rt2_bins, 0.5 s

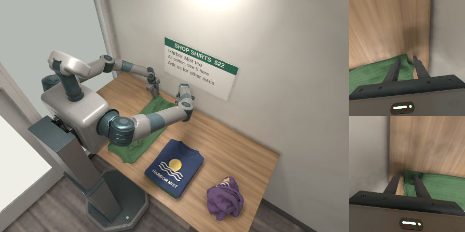R 763 -135 20, 11 14 -98, -99 0 -11, 46. L 749 106 19, 10 -14 -98, 99 -1 10, 45. Base. Camera -235 -704 1319, 53 33 -78, 57 -82 4

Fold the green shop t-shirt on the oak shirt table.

0 113 128 126 128 155 128 162 122 127 126 128 156 128 165 128 128 128
